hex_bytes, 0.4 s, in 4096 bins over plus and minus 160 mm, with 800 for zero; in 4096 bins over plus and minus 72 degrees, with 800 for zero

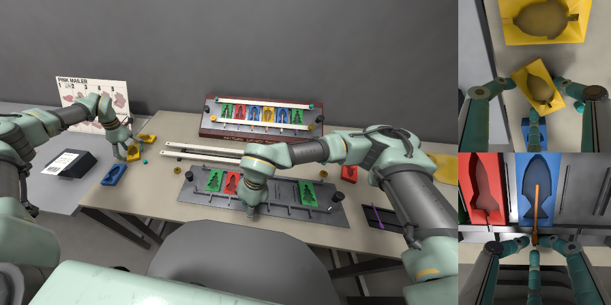R 70 506 227, 0 100 0, 79 0 -61, 18, tips 0 -18 146, 15 9 146, -14 8 144. L -461 520 492, 0 100 0, 94 0 35, 67, tips 0 43 146, 34 -21 146, -35 -21 146. Base. Camera 541, 0 73 68, 100 0 0

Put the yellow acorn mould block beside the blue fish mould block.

8BF98B5D67FF800806CE98007EE7FE8118087FE7DE81480F7EA8126948007FD7E4A508007F080280380C7FF80E809802800800800
